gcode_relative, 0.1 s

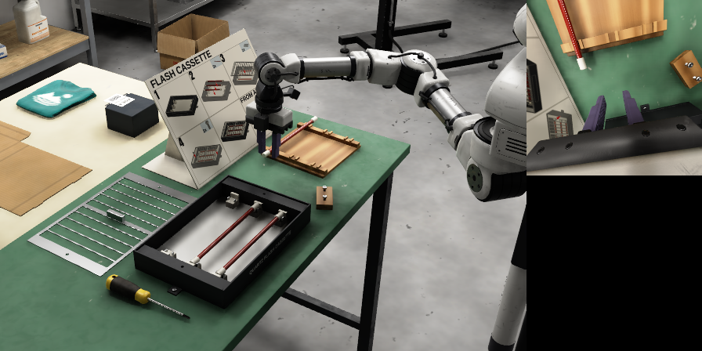R 797 56 86, 0 1 -100, -100 -2 0, 31. Base. Camera -103 1334 1020, 49 -68 -54, -81 -58 0

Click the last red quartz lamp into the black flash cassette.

G91 G1 X5.9 Y-21.6 Z0.0
